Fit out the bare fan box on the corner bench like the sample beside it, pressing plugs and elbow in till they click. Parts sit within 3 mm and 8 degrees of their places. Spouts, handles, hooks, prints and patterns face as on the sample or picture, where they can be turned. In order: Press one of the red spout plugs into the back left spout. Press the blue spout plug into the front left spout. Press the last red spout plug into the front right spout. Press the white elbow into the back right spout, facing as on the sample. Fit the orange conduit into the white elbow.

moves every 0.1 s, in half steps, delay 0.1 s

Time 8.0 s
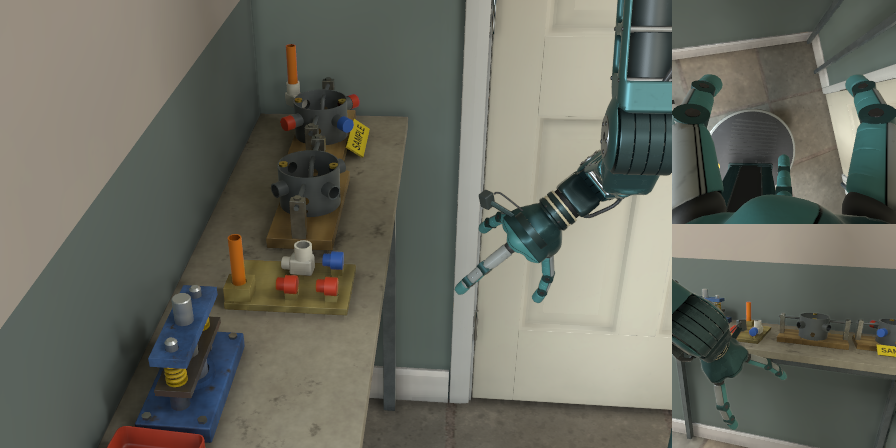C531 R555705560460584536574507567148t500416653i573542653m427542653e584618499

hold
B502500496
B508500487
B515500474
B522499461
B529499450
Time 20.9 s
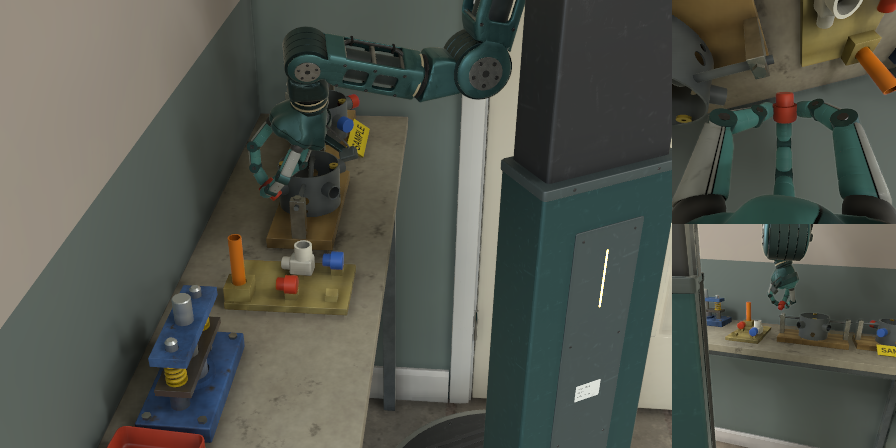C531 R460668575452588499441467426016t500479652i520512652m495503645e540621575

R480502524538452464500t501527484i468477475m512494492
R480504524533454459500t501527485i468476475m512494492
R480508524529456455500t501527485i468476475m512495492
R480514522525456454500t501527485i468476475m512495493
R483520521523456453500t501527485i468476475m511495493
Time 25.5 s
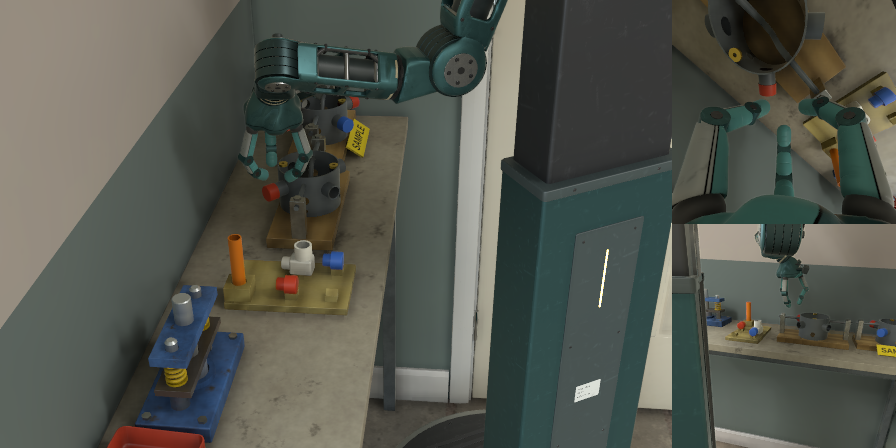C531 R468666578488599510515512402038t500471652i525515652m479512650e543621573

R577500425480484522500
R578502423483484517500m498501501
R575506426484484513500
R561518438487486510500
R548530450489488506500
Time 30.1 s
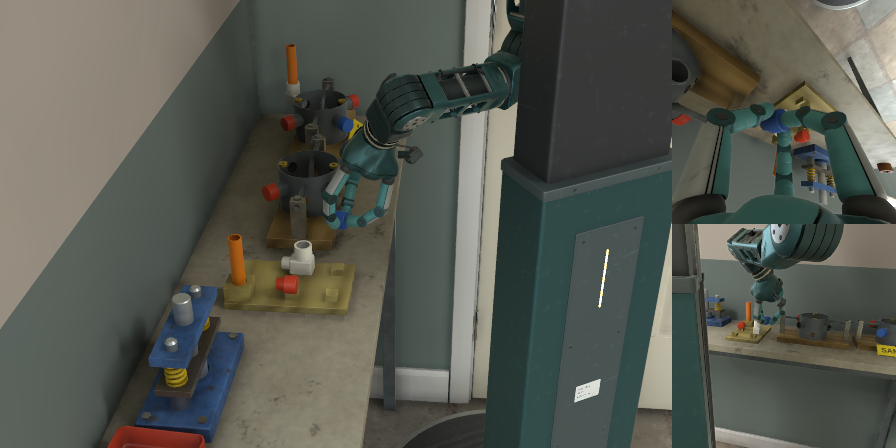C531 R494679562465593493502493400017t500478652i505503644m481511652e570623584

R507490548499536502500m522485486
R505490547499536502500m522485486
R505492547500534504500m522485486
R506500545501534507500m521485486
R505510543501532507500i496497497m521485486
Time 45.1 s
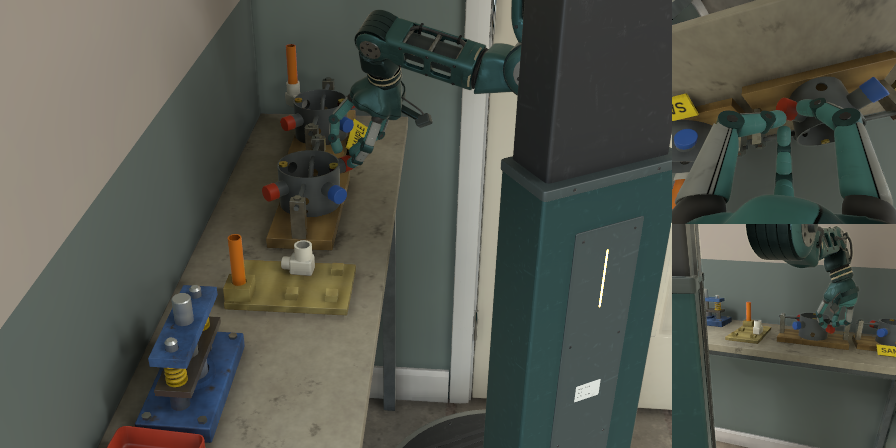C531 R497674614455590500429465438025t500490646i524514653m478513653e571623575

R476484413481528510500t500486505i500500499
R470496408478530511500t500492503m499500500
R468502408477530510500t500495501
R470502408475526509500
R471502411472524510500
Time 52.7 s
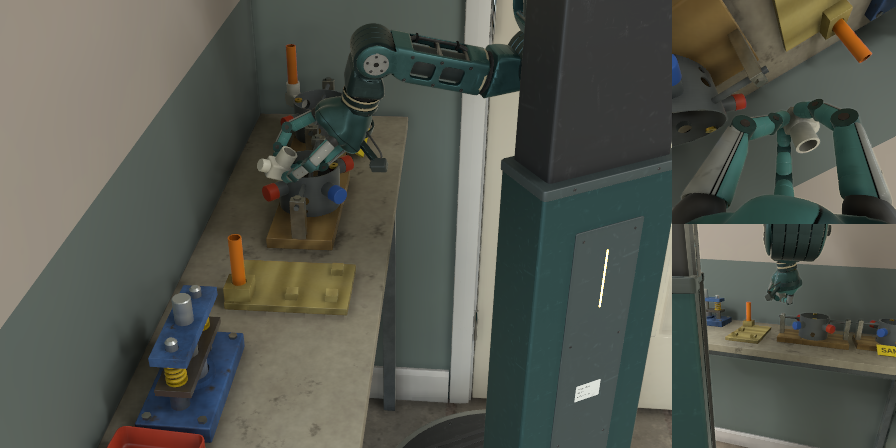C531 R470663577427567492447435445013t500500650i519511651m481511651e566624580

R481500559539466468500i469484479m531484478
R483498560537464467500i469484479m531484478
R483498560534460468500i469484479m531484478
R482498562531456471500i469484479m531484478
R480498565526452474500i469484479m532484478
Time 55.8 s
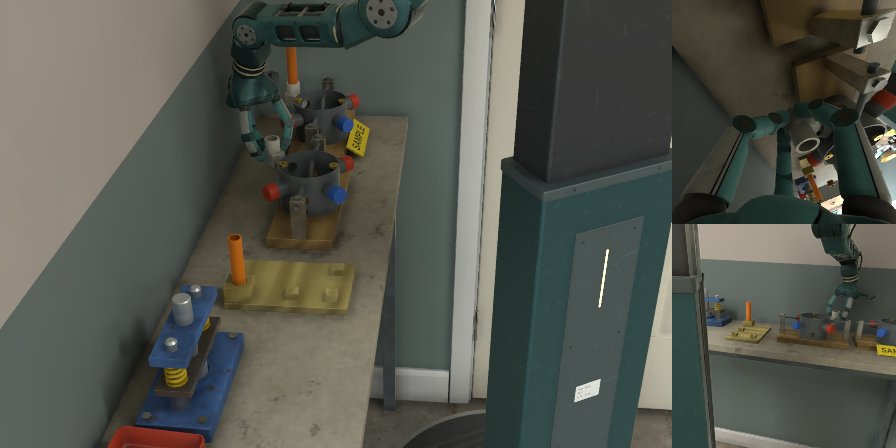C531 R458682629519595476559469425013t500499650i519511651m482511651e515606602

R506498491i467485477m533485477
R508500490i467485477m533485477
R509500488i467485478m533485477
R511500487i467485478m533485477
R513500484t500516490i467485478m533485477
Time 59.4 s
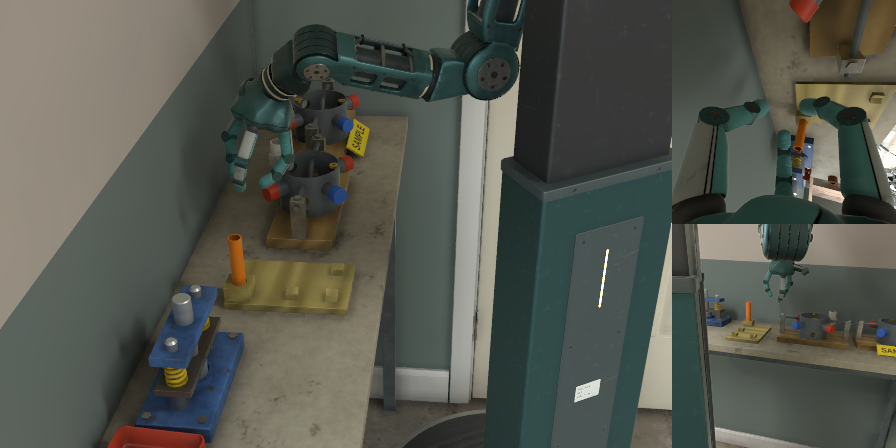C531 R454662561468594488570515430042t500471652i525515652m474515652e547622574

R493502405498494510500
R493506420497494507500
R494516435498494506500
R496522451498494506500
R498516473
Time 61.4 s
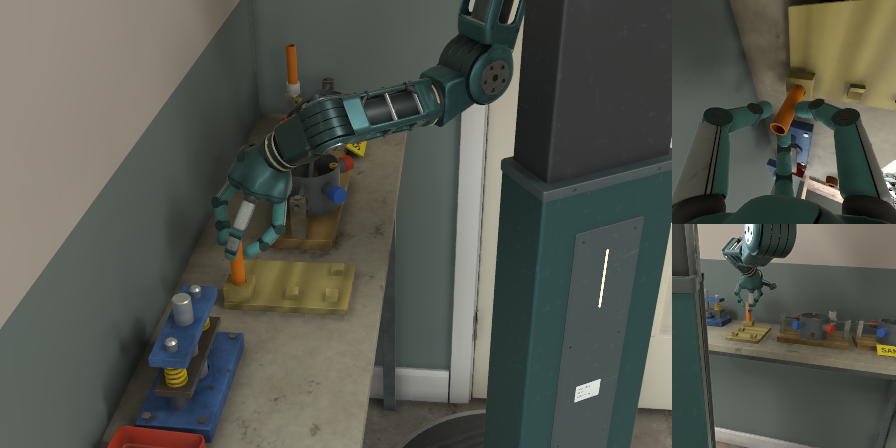C531 R452675536461591485572520434033t500475652i521512652m479512652e544621568

Rt500505500i496498500
Rt500505500i496498500m504498500
Rt500505500i497498500m504498500
Rt500505500i496498500m504498500
Rt500505500i496498500m504498500
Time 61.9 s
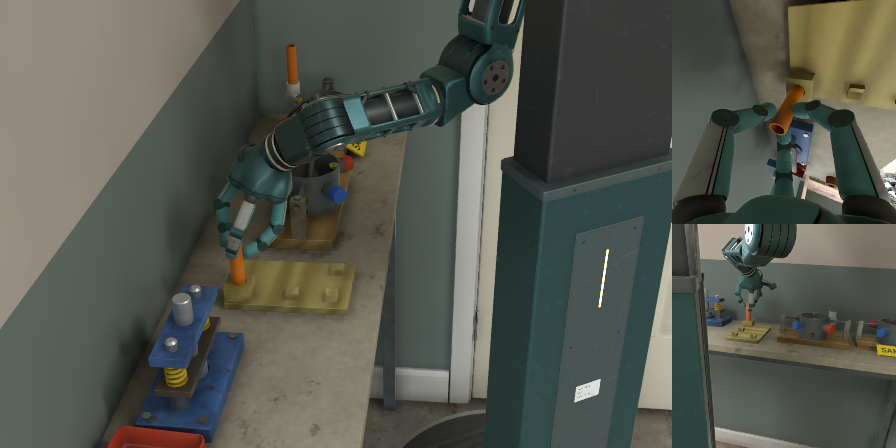C531 R452675536461591485572520434021t500482652i517510652m484509652e544621568

Rt500501499i499499499m501499499
Rt500510494i487493492m514492492
Rt500520488i475486483m526485482
R500498500t500526484i469482476m532481475
R500488500
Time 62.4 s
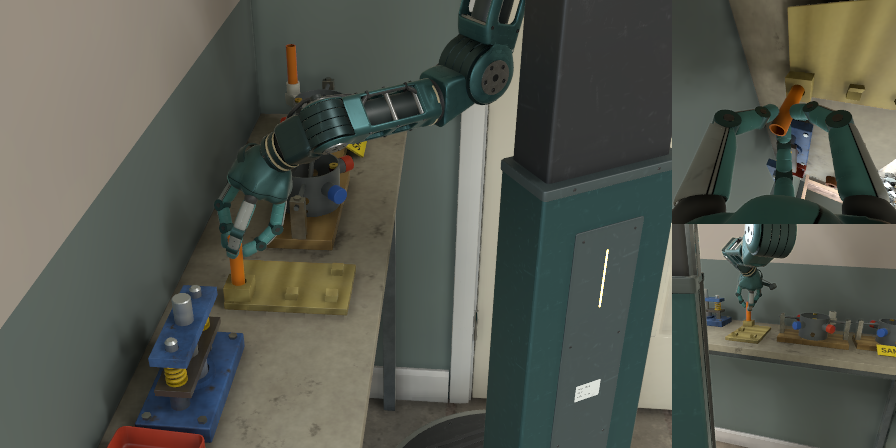C531 R452675536461591485572520434015t500484651i514508651m486508651e544621568

R498476499
R498472499
R498470499
R498468499
R498466499
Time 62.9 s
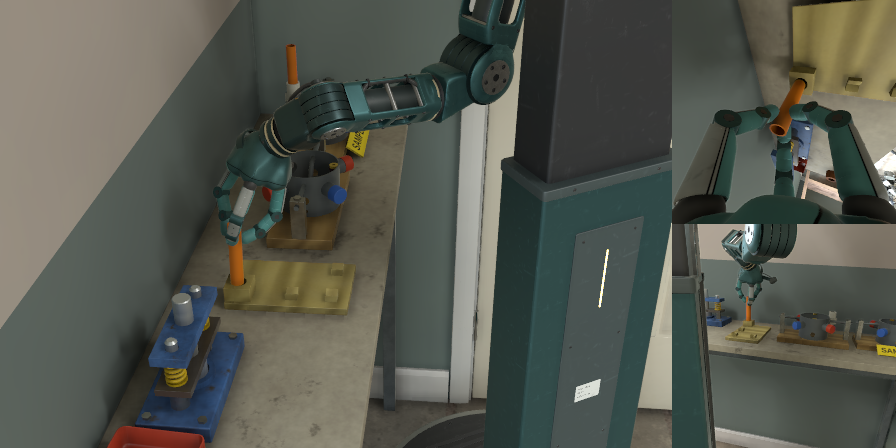C531 R452668536461591485572520434015t500485651i514508651m487508651e544621568

R500480500
hold
R502500501
hold
R501498507
R507490542500510500500
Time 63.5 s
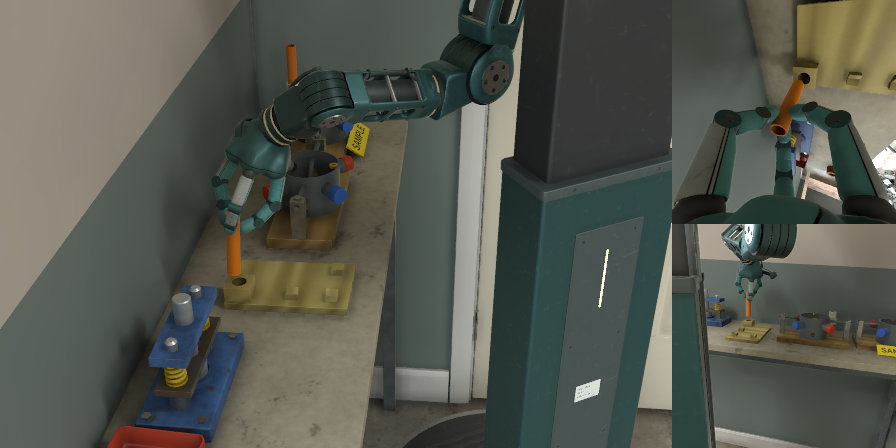C531 R452665536461591485572520434015t500485651i514508651m487508651e544621568

R513482581500522500500
R516480599501526498500
R518478600501526498500
R518478600501526498500
R516478599500526500500
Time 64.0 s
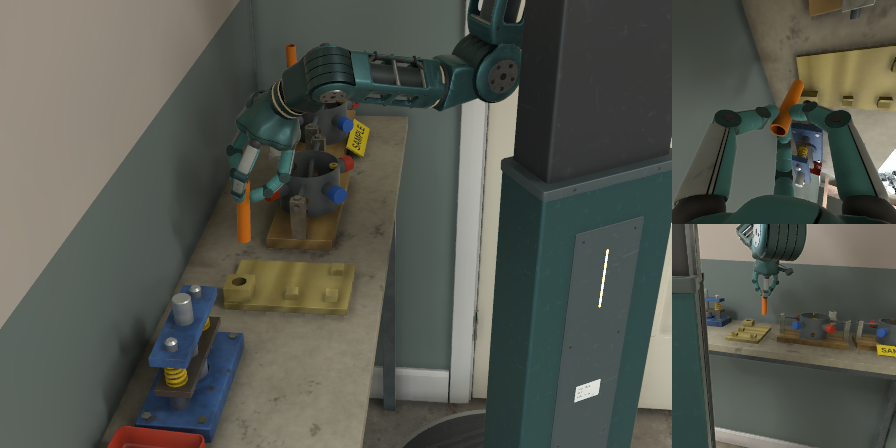C531 R456660559459591492558519421015t500485651i514508651m487508651e550623575

R515480597502526501500
R517480597502526501500
R516478599502528501500
R516478599502528501500
R516480599502526501500
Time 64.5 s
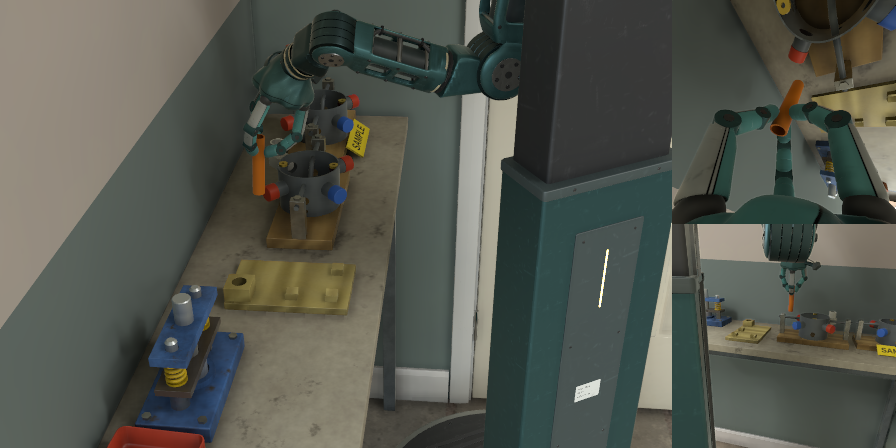C531 R460654586458591503536520409015t500485651i514508651m487508651e554623578

R517480597503526503500
R517478597502526505500
R515480592502524505500
R513484581502522505500
R511490565501520503500
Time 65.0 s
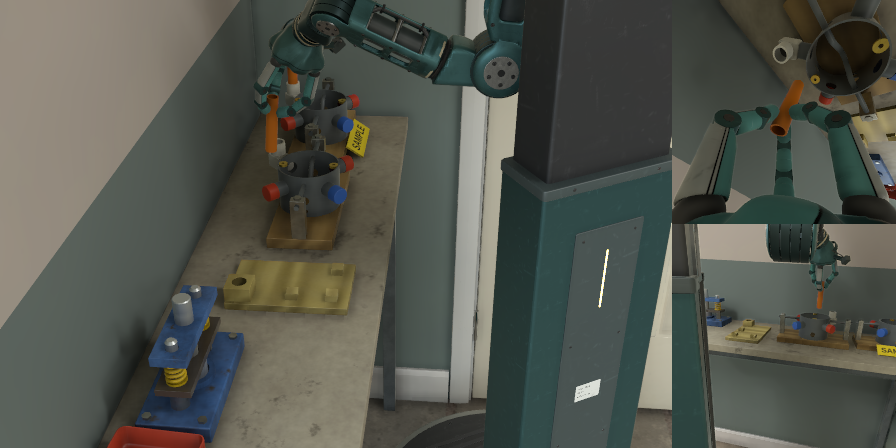C531 R465649613457589513514521403015t500485651i514508651m487508651e554623580

R506502543501514503500
R504512523501510503500
R503516510502506501500
R501514503
hold
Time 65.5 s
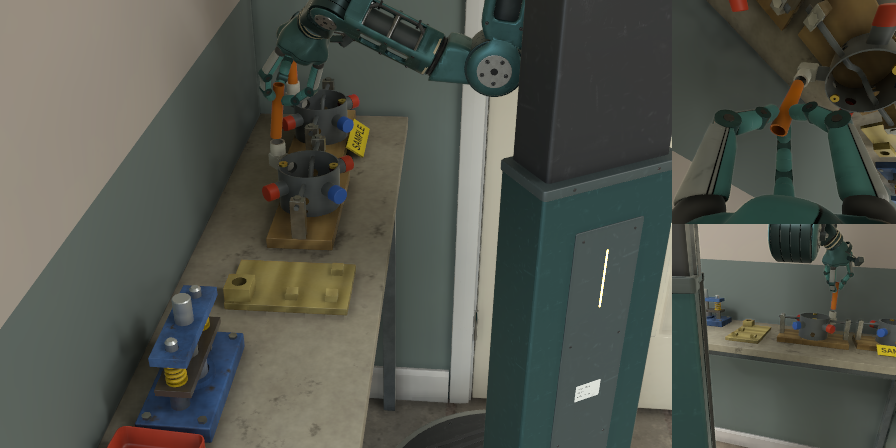C531 R466651621457588518504522403015t500485651i514508651m487508651e554623581

hold
hold
R500504500
R500506500
R500506500
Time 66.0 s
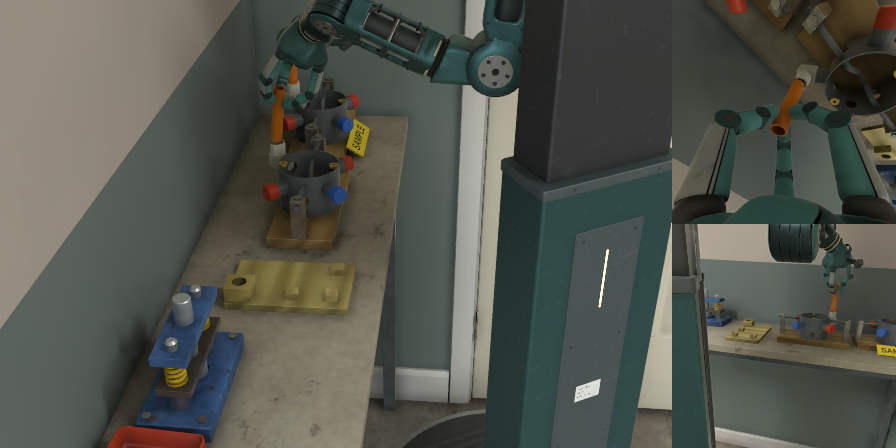C531 R466652621457588519504522403015t500485651i514508651m487508651e554623581

R501504498
R503504497
R508502497i471483478m530481475
R505502498498500499500
R502504501497500497500
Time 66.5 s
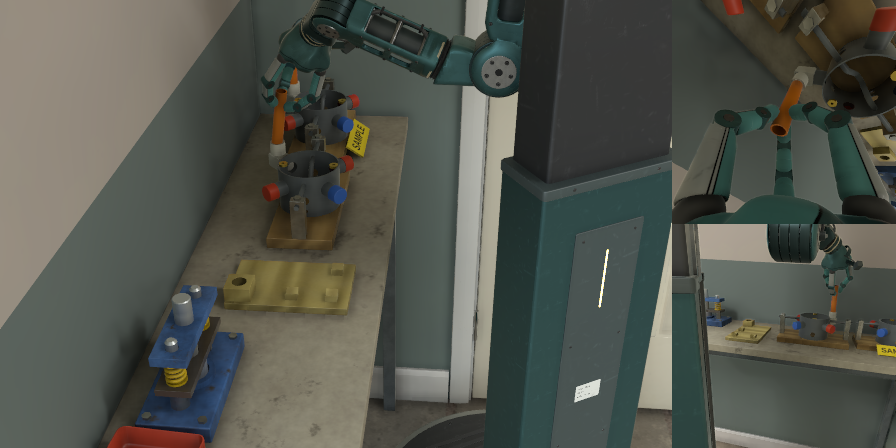C531 R467653621457588518504522402014t500485651i514508651m487508651e555623580

R495506502497500492500t500524486m530481476
R487506506494500487500m530481476
R484508507493500484500m530481476
R484510507494500487500m530481476
R490508504497500492500m530481476
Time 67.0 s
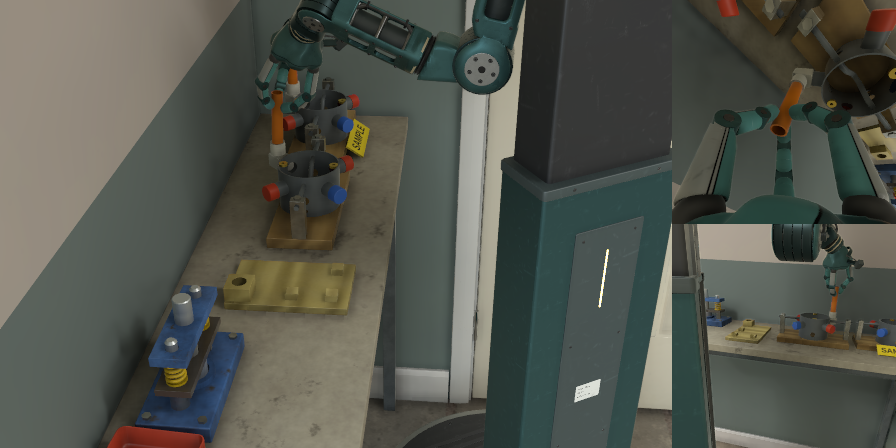C531 R465654622466593514506517402014t500485651i514508651m487508651e547622582

Rm530481476
Rm530481476
Rm530481476
Rm530481476
R498510499m530481476
R500518500m530481476
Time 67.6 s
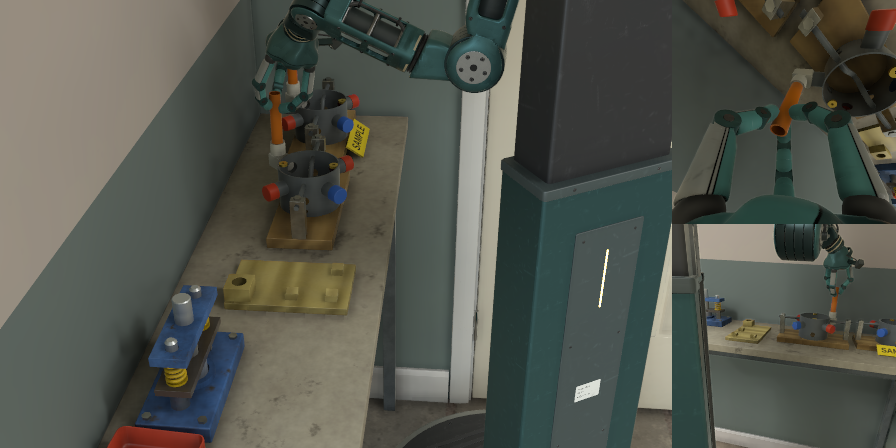C531 R464654622467593514506517402014t500485651i514508651m487508651e546622583

R500522500m530481476
R500524500m530481476
R498524499m530481476
R497522501m530481476
R500516500m530481476
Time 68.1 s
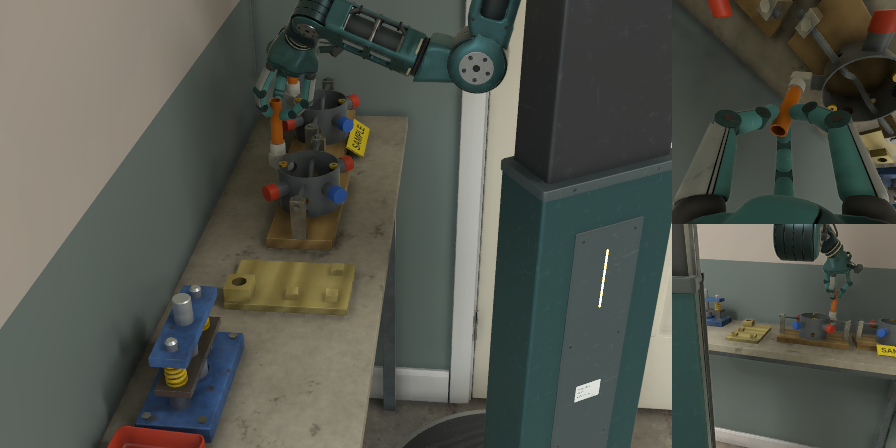C531 R464658622467593514506517402014t500484651i514508651m487508651e547622583

R500516500m530481476
Rm530481476
Rm530481476
Rt500519490i478487485m524485483
R500508500t500507497i492495496m509494495
R500502500t500499500i501500500m500500501
R500500500t500499500m499500500
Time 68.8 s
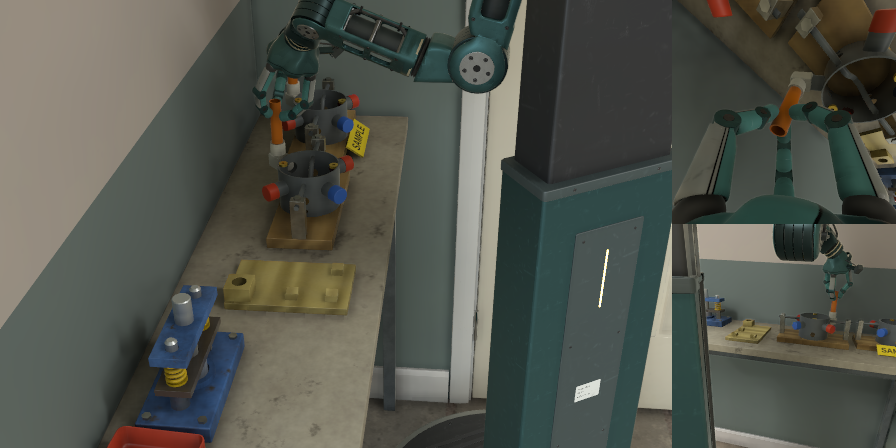C531 R464658622467593514506517402017t500483651i514508651m486508652e547622583

R500496500t500498500i501501500m499501500
R500474500t500498499i501501499m499501499
R500448500t500494500i505503500m495503500
R513440494t500490501i509505501m490506500
R531450487t500496501i504503501m496503500
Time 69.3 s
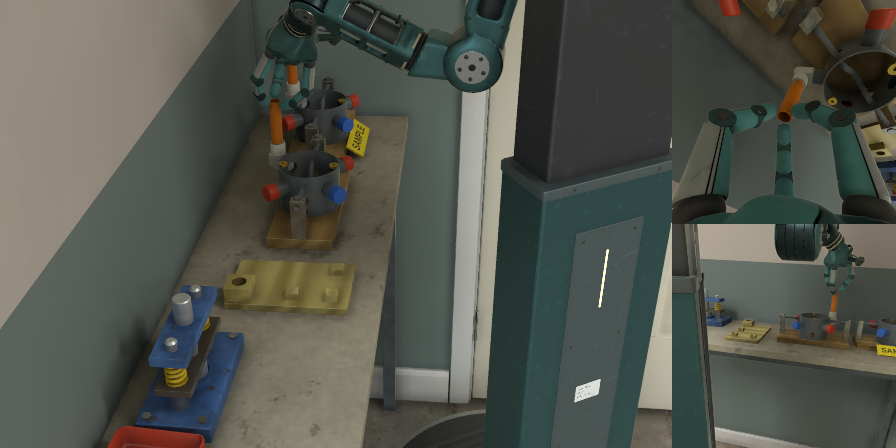C531 R465649622467593514506517402029t500477652i519511651m481511652e545622583

R558468474502500501500t500494501i507504501m494504501
R579482465t500491501i509505501m492505501
R588488462501500503500t500488500i511506500m489506500
R583490464t500491500i508505500m492505500
R552494478
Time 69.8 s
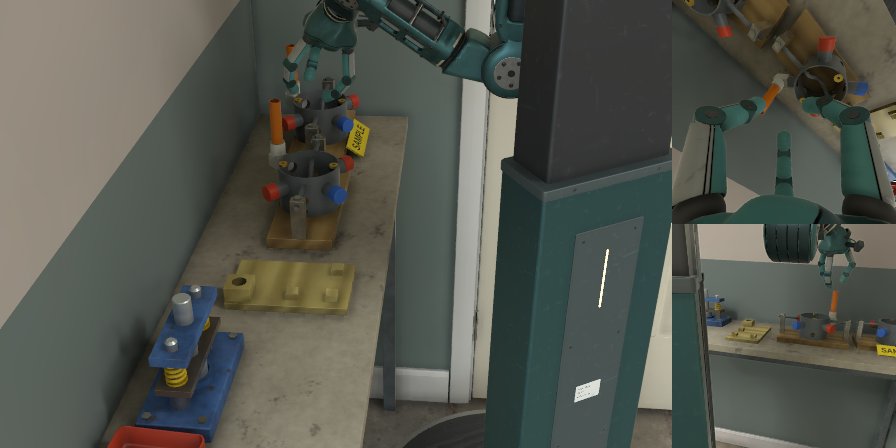C531 R485643613465593515505518402056t500463653i531518652m469518652e564624579

hold
R497502501
hold
hold
hold
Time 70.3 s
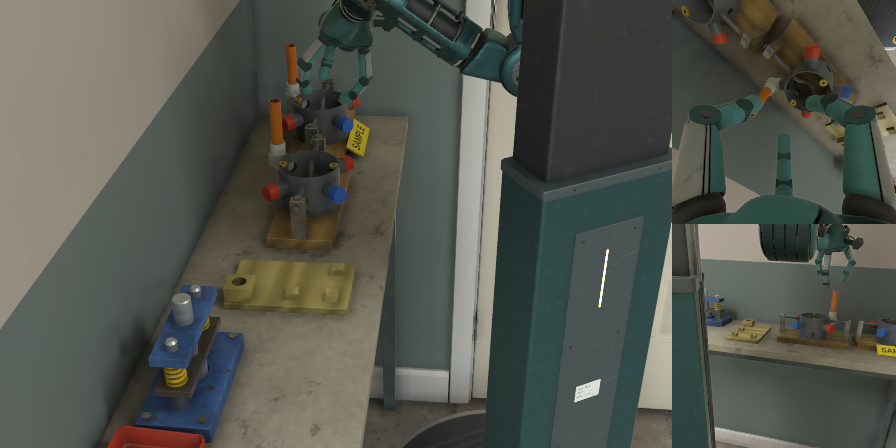C531 R487643612466593515505518402059t500462653i533519652m467519652e566624579

hold
hold
hold
hold
hold
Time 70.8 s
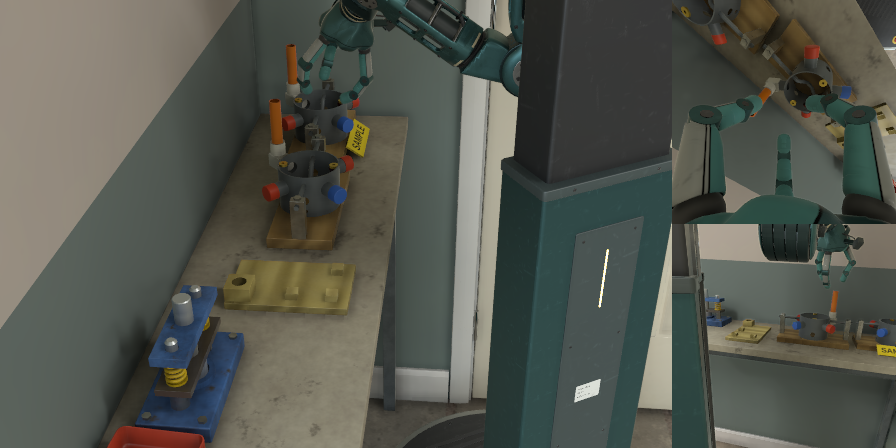C531 R487643612466593515505518402059t500462653i533519652m467519652e566624579

hold
hold
hold
hold
hold
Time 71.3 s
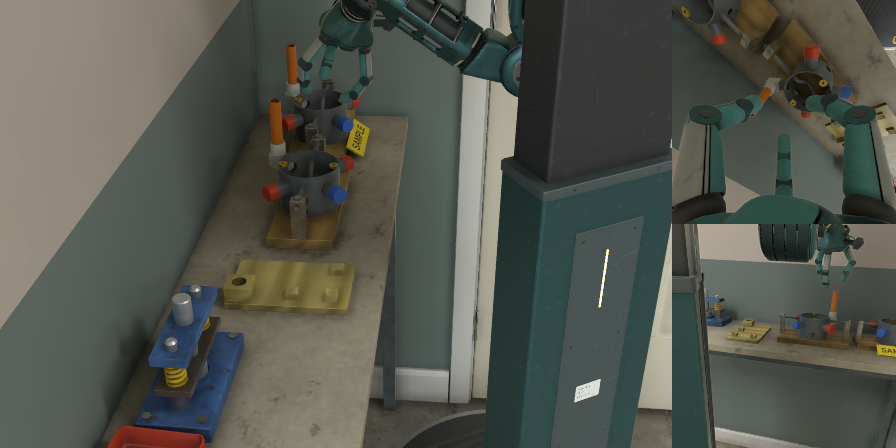C531 R487643612466593515505518402059t500462653i533519652m467519652e565624579

hold
hold
hold
hold
hold
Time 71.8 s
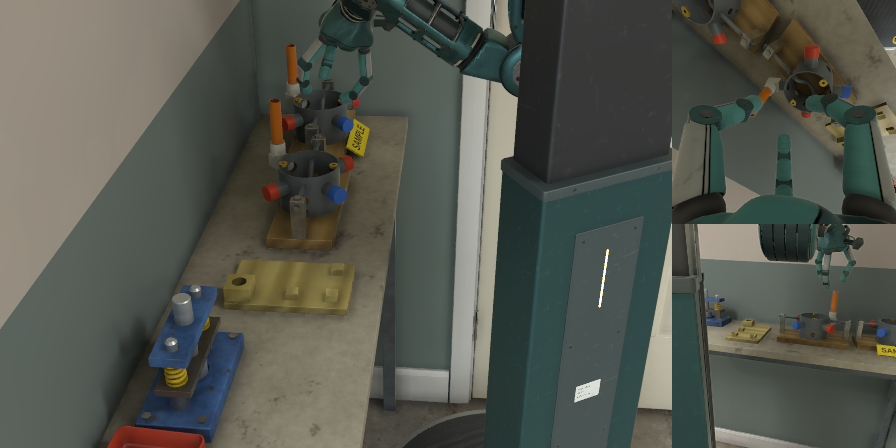C531 R487643612466593515505518402059t500462653i533519652m467519652e566624579

done
